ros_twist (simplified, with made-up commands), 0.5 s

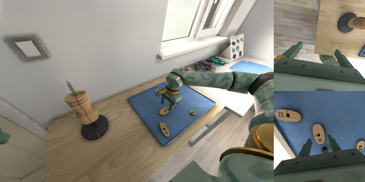R 428 -374 67, 0 0 -100, 100 8 0, 53. L 414 256 298, 0 0 -100, 0 -100 0, 110. Base. Head -28 42. Camera 194 -40 519, 66 -35 -67, -47 -88 0

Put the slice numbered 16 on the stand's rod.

right_twist: {linear: {x: -0.003, y: -0.003, z: -0.022}, angular: {x: 0.00, y: 0.00, z: 0.00}}
right_gripper: {position: 0.053}
left_twist: {linear: {x: 0.000, y: 0.000, z: 0.000}, angular: {x: 0.00, y: 0.00, z: 0.00}}
left_gripper: {position: 0.110}
cmd_vel: {linear: {x: 0.000, y: 0.000}, angular: {z: 0.000}}
head: {pan: 0.00, tilt: 0.00}
